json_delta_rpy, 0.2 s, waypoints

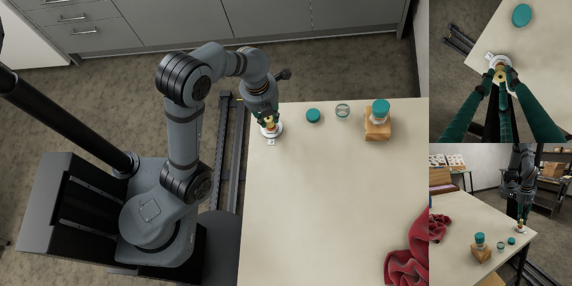R 340 359 81, -1 0 -100, 99 -16 -1, 30. Base. Camera 522 -160 1116, -30 37 -88, 95 10 -28

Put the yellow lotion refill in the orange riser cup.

{"arm": {"position": {"x": 0.2, "y": 0.0, "z": -5.1}, "rotation": {"roll": 0.1, "pitch": -0.1, "yaw": 0.1}, "grip": 0.21}}
